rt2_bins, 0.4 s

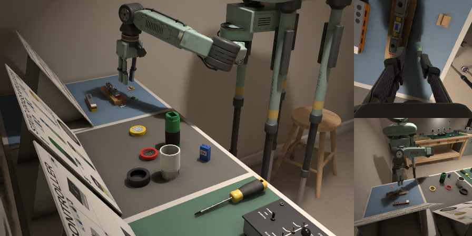R 679 -19 939, 11 -10 -99, -92 -40 -6, 27. Camera 939 1224 1404, -31 -83 -45, -94 35 0

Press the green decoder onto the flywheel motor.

0 117 130 105 145 146 146 198
